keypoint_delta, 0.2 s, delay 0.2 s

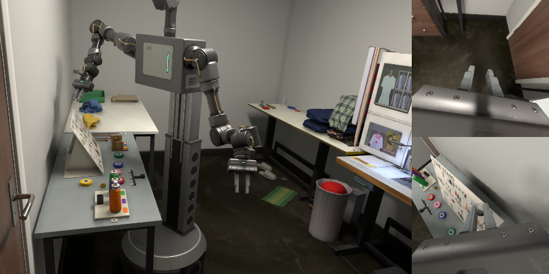R -711 425 1795, -18 72 -67, -97 0 25, 15. L 190 565 1093, 2 77 -64, -100 0 -3, 28. Base. Camera 750, 3 31 95, 100 -9 0

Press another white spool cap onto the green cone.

R537546424530494498542494482 L500500500 B500500500
